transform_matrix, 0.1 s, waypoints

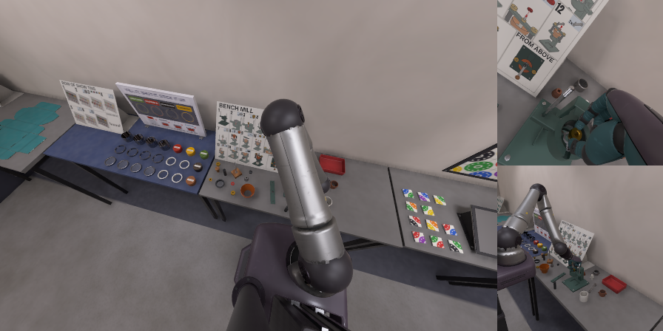R 452 0 938, 2 1 -100, 100 0 2, 5, tips 15 33 125, 15 62 126, 6 44 69, -10 41 61, -22 40 55. Base. Camera 8 172 1716, 50 14 -85, 26 -97 0
matrix: -0.004 1.000 0.018 0.452 1.000 0.004 0.007 0.000 0.006 0.018 -1.000 0.938; gripper: 0.005; thumb: 0.015 0.033 0.125; index: 0.015 0.062 0.126; middle: 0.006 0.044 0.069; ring: -0.010 0.041 0.061; little: -0.022 0.040 0.055
base: 0.000 0.000 0.000

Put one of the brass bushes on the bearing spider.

matrix: -0.007 1.000 0.021 0.451 1.000 0.006 0.006 0.000 0.006 0.021 -1.000 0.933; gripper: 0.000; thumb: 0.015 0.038 0.124; index: 0.015 0.058 0.124; middle: 0.006 0.043 0.069; little: -0.021 0.040 0.056
